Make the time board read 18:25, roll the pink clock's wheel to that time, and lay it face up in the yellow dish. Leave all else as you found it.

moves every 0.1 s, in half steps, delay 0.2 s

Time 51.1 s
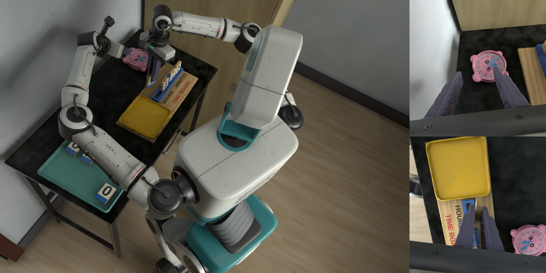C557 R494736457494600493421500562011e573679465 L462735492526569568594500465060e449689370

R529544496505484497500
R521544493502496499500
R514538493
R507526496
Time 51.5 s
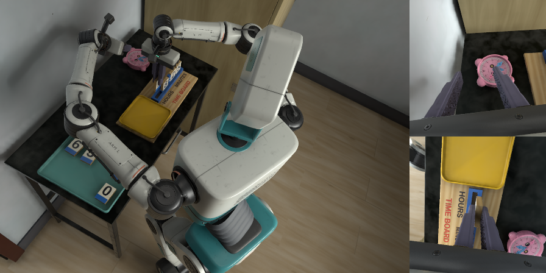C557 R500743458500600500410500544011e575681467 L461735495524568569594500467060e451690374

R501514497
hold
hold
R500500500
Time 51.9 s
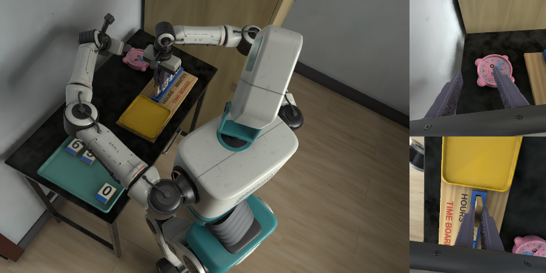C557 R502749457500600500410500544011e576684468 L461735495524568569594500467060e451690373

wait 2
R500502500
R500506500
R500510500e502494499
R500516500e500498500
R500522500e499512503
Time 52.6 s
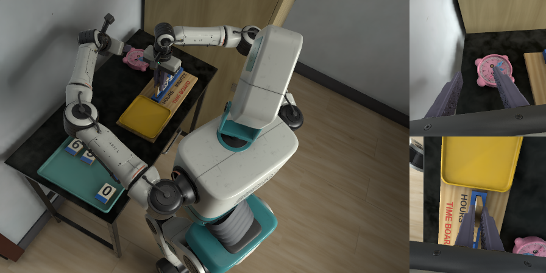C557 R502750457500600500410500544011e576684468 L461735495524568569594500467060e451690373

R500524500e499512503
R500518500
R500510500
R500506500
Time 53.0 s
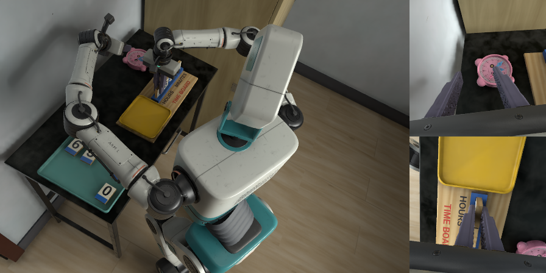C557 R502754457500600500410500544011e576685468 L461735495524568569594500467060e451690373

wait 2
R500498500500500500523 L500500500500500500540
L500498500500500500540
L500498500500500500540
R500496500 L501500502500500500540
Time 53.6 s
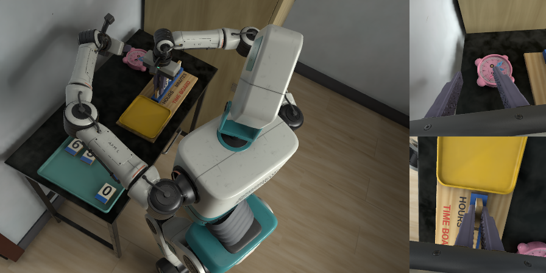C557 R502755457500600500410500544011e576686468 L461735495524568569594500467060e451690373

R500490500 L507506505500500500540
R500480500 L514514511500500500531
R500462500 L529526521
R500444500 L542536533
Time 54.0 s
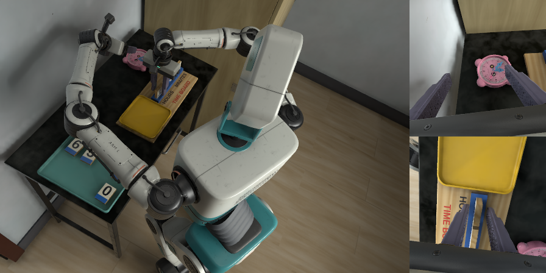C557 R501754457500600500410500544034e576685468 L461736495524568569594500467112e451690374

R500440500 L550544540
R500448500 L552548540
R500464500 L542548533
R500480500 L527546522
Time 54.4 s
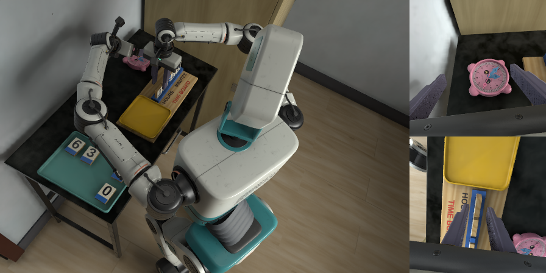C557 R502743457500600500410500544034e576680467 L470743502524568569594500467124e457694380

R500492500 L513534511
R500498500 L504520503
L500510500
hold
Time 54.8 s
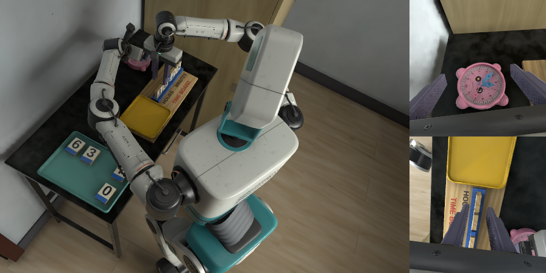C557 R502738457500600500410500544034e576678466 L477753507524568569594500467124e463700386

hold
hold
L501512497
L503526496500502500500
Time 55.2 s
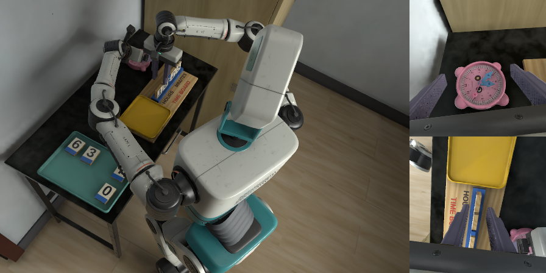C557 R502738457500600500410500544034e576678466 L477754507524568569594500467124e463701386

L503536496
L502538499
L500532500
L500522500
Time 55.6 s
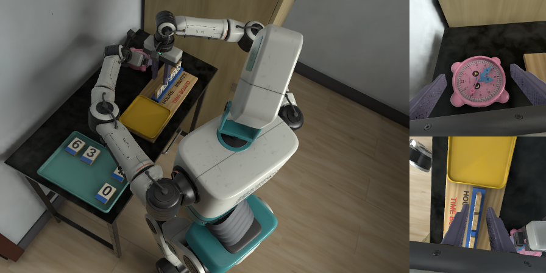C557 R502738457500600500410500544034e576678466 L477760507525568569594500466124e463703386

L500512500
hold
hold
hold
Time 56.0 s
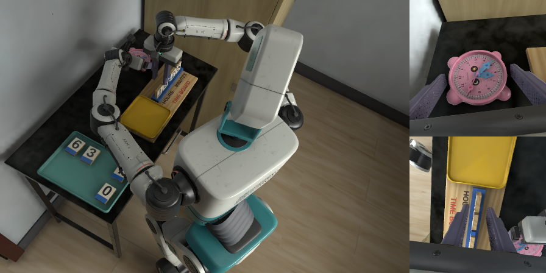C557 R502738457500600500410500544034e576678466 L477765507525568569594500466124e464707386

R500500500500500500492 L500500500500500500460
L500500500500500500460
L500500500500500500460
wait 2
L499500498500500500460
L500500500500500500490
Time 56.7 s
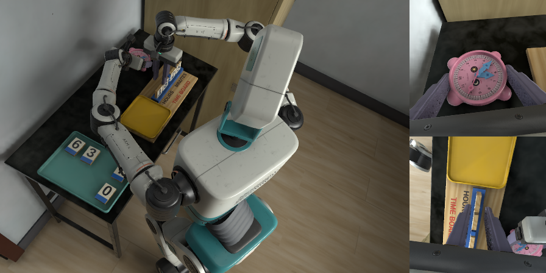C557 R502738457500600500410500544026e576678466 L477764507525568569594500466103e464707386

L500500500500500500490
L500494500500500500490
L500486500
L500472500
L500456500
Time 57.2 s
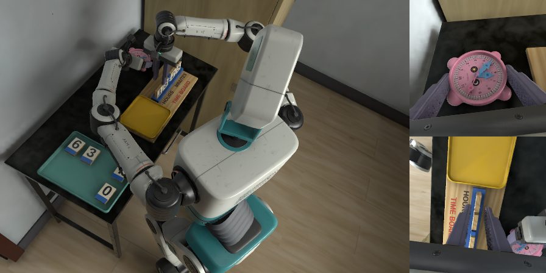C557 R502738457500600500410500544026e576678466 L477764507525568569594500466103e464706386

L500446500
L500440500
L501442497
L502444495
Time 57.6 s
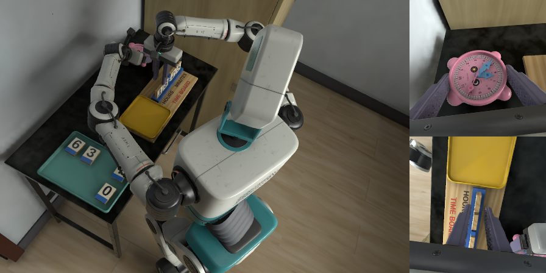C557 R502738457500600500410500544026e576678466 L477755507524568569594500467103e463701385

L505452479
L508466455e458454458
L512482431
L517492410
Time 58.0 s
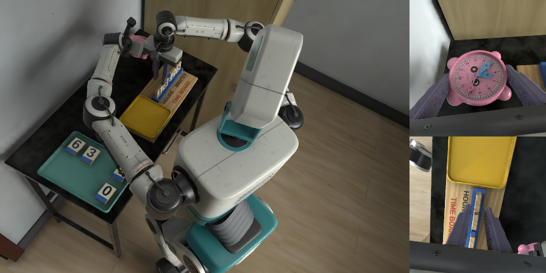C557 R502738457500600500410500544026e576678466 L478743505524568569594500467103e460694383

L520498400
L521502397
L522502399
L520500400
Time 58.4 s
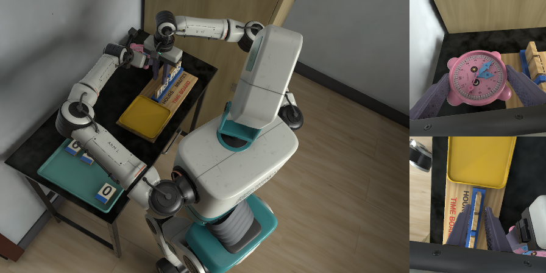C557 R502738457500600500410500544026e576678466 L481741486524568570594501467103e448682367

L528502398e484458430
R492498515 L538504395e488460429
L541504405e488480437
L537506427e487496453
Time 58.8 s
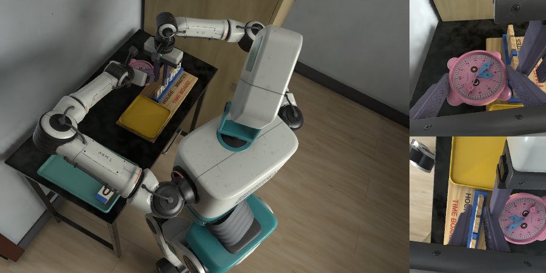C557 R502738454501600498409501542020e576678466 L482740466522567571596499471103e443672351

L543510444
hold
hold
hold
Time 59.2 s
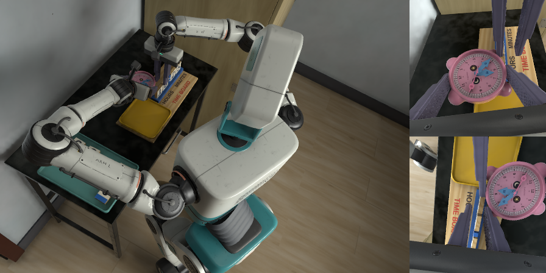C557 R503738456502600498409503542022e576678466 L485740452521568571596501471103e441668340

hold
hold
R485496515501502506500
R481490521497500508500
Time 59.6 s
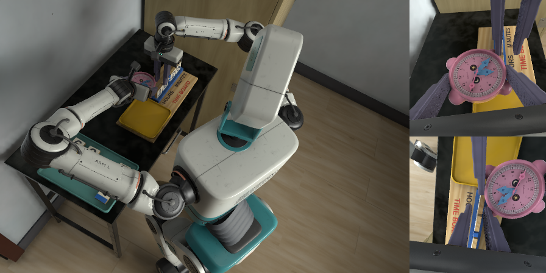C557 R503738456502600498410503543022e576678466 L485740451521568570596501471103e441668340

R474478536490498512500
R461464551480496517500
R459460551473492518500
R467464549473490514500
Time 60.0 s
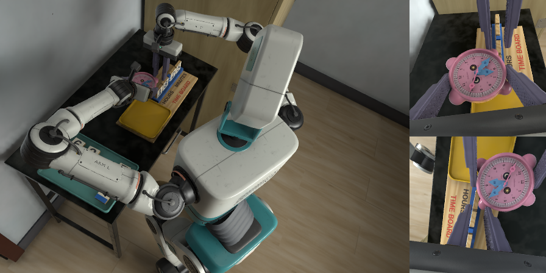C557 R500734461498600491409502540026e575679466 L488741450524568570595500468103e441668340

R475474535479492511500
R485488519488496508500
R493498508496498505500
R496504502
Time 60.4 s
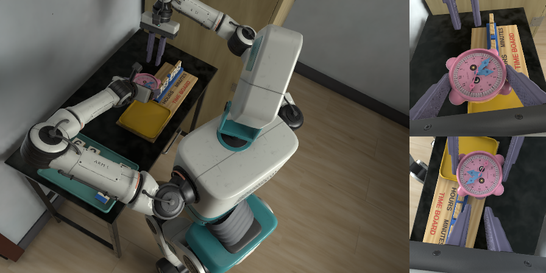C557 R493728470491595472406501534026e568681464 L488741450525568569594500466103e441669340

R496508500
R496508497
R496508497
R497508499
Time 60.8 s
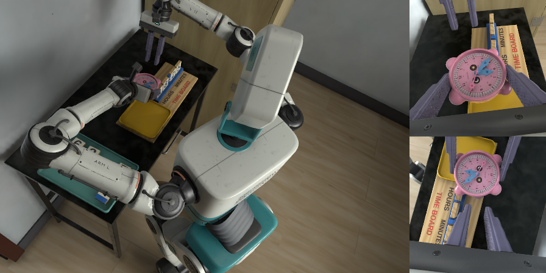C557 R492729471490595471406500534026e567682463 L488741451525568569594500466103e441669340

R497508499
R499506498
R499506498
R497508499
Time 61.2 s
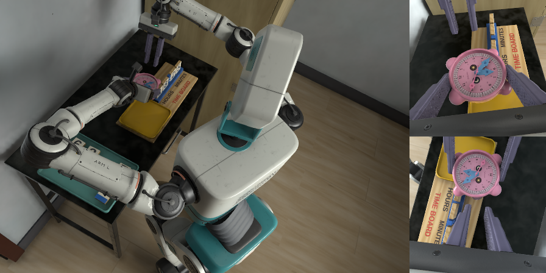C557 R491730470490595471406500534026e567683463 L488741451525568569594500466103e441669340

R497508499
R496506497
R497504499
R499504498
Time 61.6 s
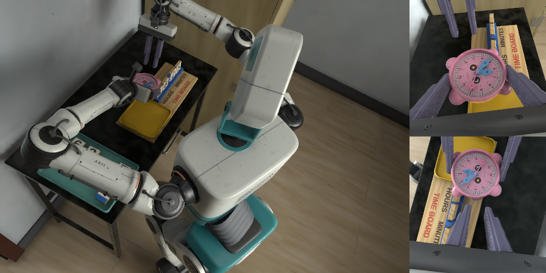C557 R491732470490595471406500534026e567684463 L488741451525568569594500466103e441669340

hold
hold
hold
R490512503500494500483
R480526506500486500500
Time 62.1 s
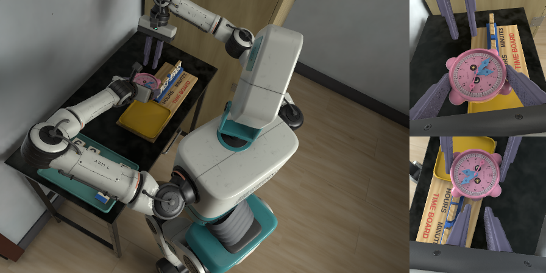C557 R491733469490595471406500534026e567684463 L488741451525568569594500466103e441669340

R478532505500484500500
R480528506500486500500
R487526500
R494524492
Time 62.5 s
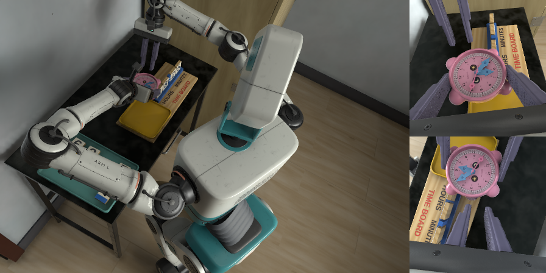C557 R487737470492595470403500526021e560686459 L488741451525568569594500466103e441669340

R498514488
R499504485
R510500488
R520500494
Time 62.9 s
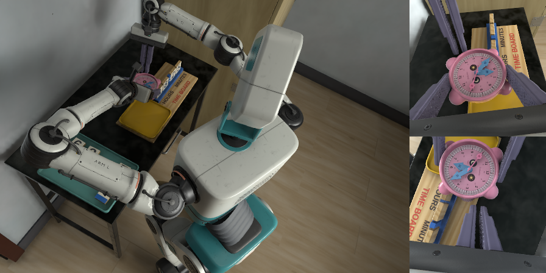C557 R486742469493595470403500523008e558689458 L488741451525568569594500466103e441669340

R524498494
R525498492500498500500
R525498492
R523500493
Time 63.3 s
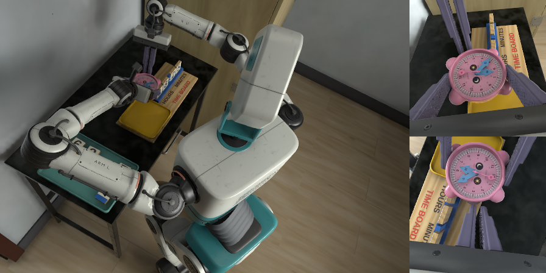C557 R489742467493595470403500523007e564689463 L488741450525568569594500466103e441669340

R522500491
R521500493
R513500504
R499500516
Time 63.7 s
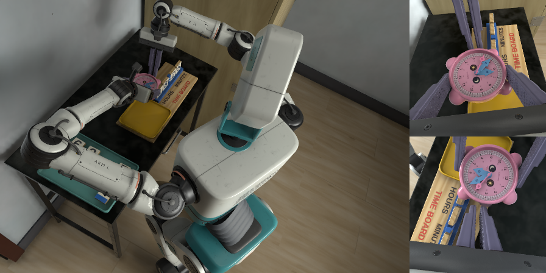C557 R494742466493595471403500522008e571689467 L488741450525568569594500466103e441669340

R482500518
R466502513
R454502510
R452500507
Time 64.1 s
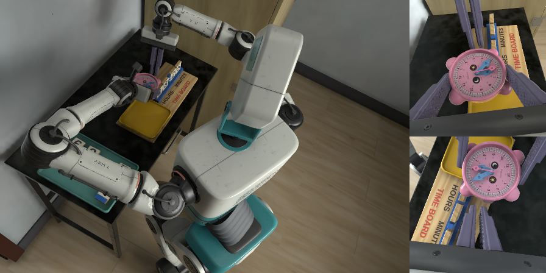C557 R494742468493595470402500522008e570689466 L488741451525568569594500466103e441669341

R469500496
R492500488
R511500490
R521498493
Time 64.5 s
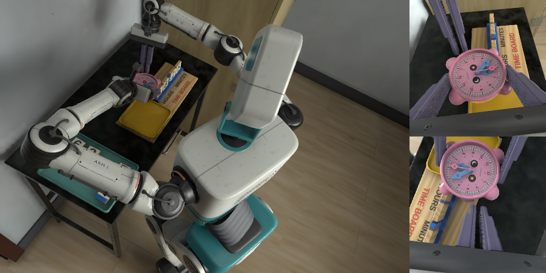C557 R485742469494595470402501522008e557689458 L488741451525568569594500466103e441669341

R524498494
R525498492
R525500492
R523500493
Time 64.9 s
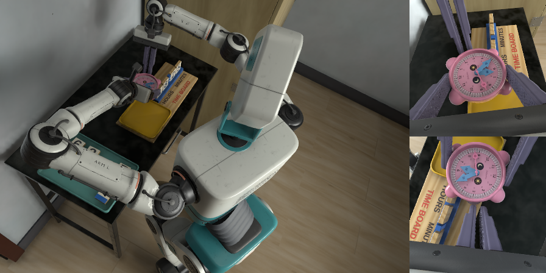C557 R489742467493595471402500522007e564689463 L488741450525568569594500466103e441669340

R515500494
hold
hold
hold
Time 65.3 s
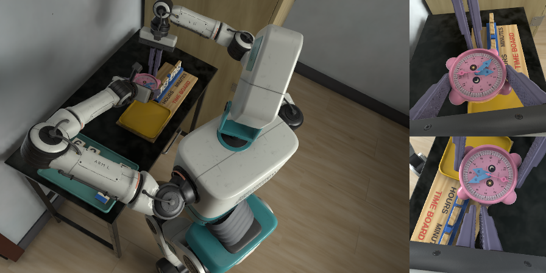C557 R494742466493595470402500522008e570689466 L488741450525568569594500466103e441669340

R501502502
R502500508
R505492518
R506480524 L501500497
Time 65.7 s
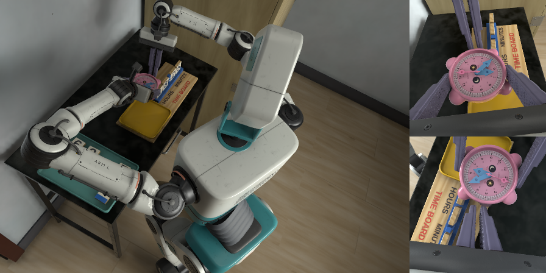C557 R494742466493595470402500522008e570689466 L488741450525568569594500466103e441669340

R507464530 L503500487
R508448534 L504500473500502500500
R508434534 L508500446500508500500
R507430535 L512504424500512500500
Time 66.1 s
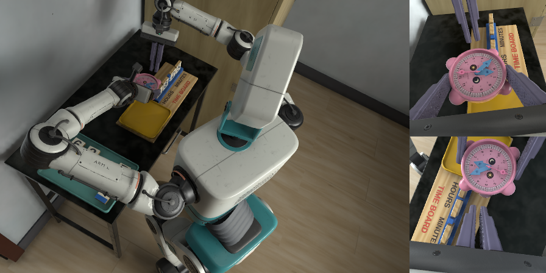C557 R495737471493595470402500522008e569687465 L488741450525568569594500466103e441669340

R505444527 L512514428500512500500
R505464518 L510526450499510498500e486536460
R503484510 L507540474e488538486
L503550489e490532503
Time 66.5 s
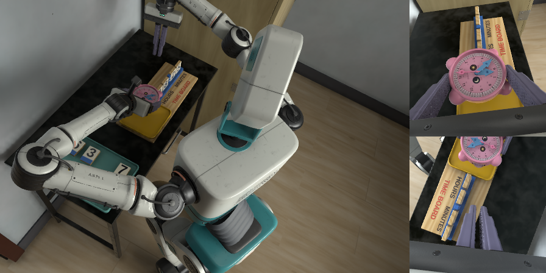C557 R497723478493595470402500522008e562680459 L490742436529568568592501460103e438672327

L502552495e490536507
L501550493e490542503
L500542496e490540503
L499532498e495528503
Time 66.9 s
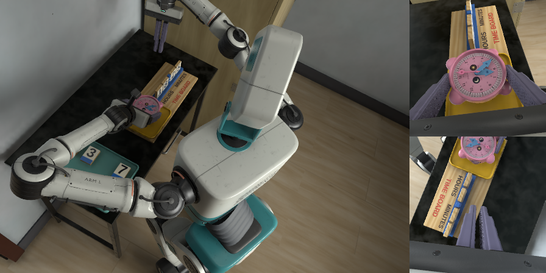C557 R497721480493595470402500522008e559679456 L492752432531568566591500458103e435680326

L499520498
L499512498
R500498500 L500504500
hold
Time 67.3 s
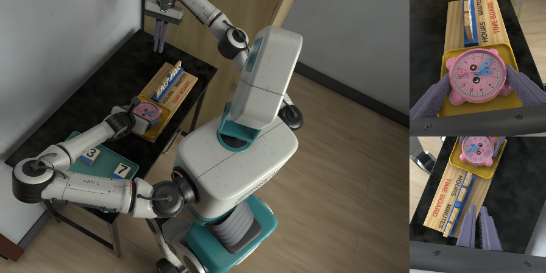C557 R497722480493595470402500522008e559679456 L491760431531568566591500458103e434687326

hold
R500500500500500500536 L500500500500500500512
hold
hold
hold
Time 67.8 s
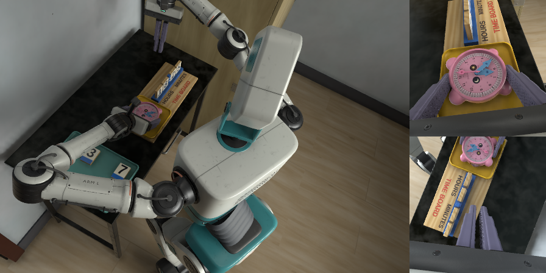C557 R497721480493595470402500522008e559679456 L491760431531568566591500458103e434687326

hold
hold
hold
hold
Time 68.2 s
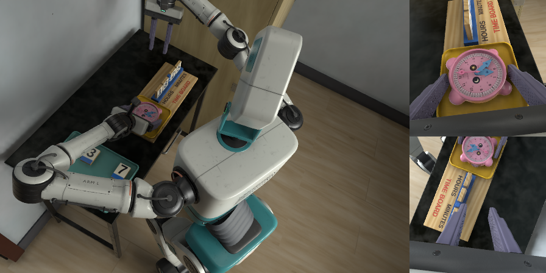C557 R497721480493595470402500522044e559679456 L491760431531568566591500458115e434687326

L500496500
L499490498
L500478496
L498462492
L492446488e506468472
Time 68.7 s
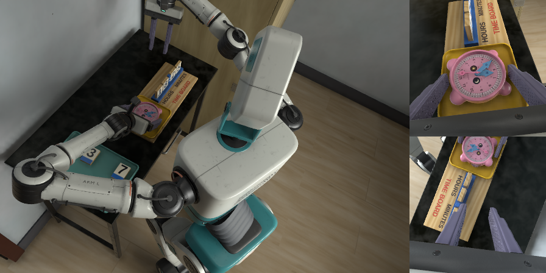C557 R497721480493595470402500522044e559679456 L491759431531568566591500458115e434687326

L489436483e509462461
L492430480e509474457
L491430478
L492440480
